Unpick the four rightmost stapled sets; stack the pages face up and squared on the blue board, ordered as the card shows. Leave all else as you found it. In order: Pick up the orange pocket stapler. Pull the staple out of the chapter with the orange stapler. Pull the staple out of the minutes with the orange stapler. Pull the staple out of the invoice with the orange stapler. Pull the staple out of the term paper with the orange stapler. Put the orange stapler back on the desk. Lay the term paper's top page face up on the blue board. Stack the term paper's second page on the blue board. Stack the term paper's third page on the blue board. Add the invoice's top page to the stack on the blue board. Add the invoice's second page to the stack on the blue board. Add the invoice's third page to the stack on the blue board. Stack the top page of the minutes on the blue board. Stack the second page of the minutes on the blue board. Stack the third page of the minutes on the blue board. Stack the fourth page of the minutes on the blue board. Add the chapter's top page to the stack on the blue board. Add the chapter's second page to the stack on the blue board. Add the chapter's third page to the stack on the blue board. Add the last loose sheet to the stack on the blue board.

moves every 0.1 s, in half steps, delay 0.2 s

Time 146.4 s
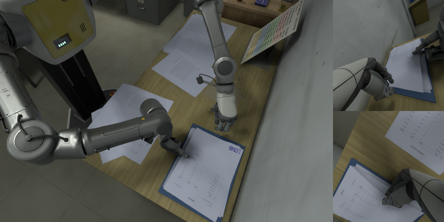C559 R514684307578540453466592521000t517540636i518554635m507548568r489547560e413618292 L548672333501600494482506598008t516462635i526437636m507437635r489456571e514579432

Rt502521493 L477544435
Rt502521493 L487572468
Rt502521493 L496570494
Rt502521493 L498546502
Rt502521493 L498520504
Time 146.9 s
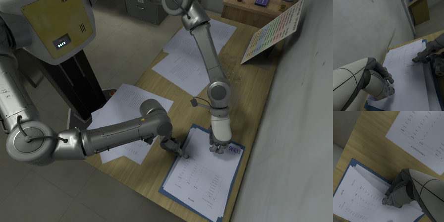C559 R514684307579540453466592521000t517540636i518554635m507548568r489547560e413618292 L543683316501600495482505598009t516462635i526437636m507437635r489456571e507590414

Rt502521493 L498510502
Rt502518494i502486495m500500501r500499501
R498496500500500502500t502514496i501492497m500499506r500498505
R500492500504500510500t501506498i500501500m500501508r500496508 Lt500501500
R504486498513500522500t501505498i500503500m500499510r500499506
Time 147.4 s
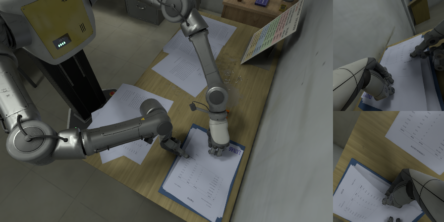C559 R514684307579540453465592521000t517539636i518554635m507548569r489546561e413617292 L543687316501600495481506598008t517461634i526437636m507437635r489456571e507597414

R502484498519500531500t501506498m500500506r500499506
R498486500519500533500t501508498i499503500m500499504
R492488504519500531500t501507498i499503500
R482488507517500529500t502508498i500504500
R472490513515500527500i500504498 Lt500502501
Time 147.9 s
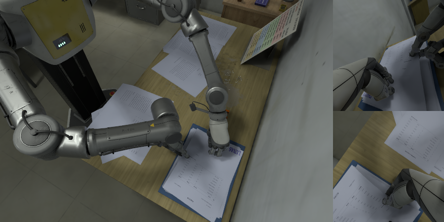C559 R514682307567563460446578532000t517540635i518556636m507547580r489543571e418615295 L543687316501600495481506598008t517461634i526437636m507437635r489456571e507597413

R465490517513500524500t501503497i499511498 Lt499503501
R461486520509500516500t500497497i498516497
R463482517t498490498i497520498
R476486513t498486501i499509501
R490492506t498489502i500499502
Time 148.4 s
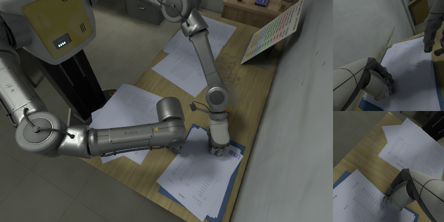C559 R506680311553579468432562540000t517542632i516571634m507547581r489543571e420614296 L543687316501600495481506598008t517461634i526437635m507437635r489456571e507597413

Ri501494502 Lt499503500
hold
Lt499504501
hold
R498498502
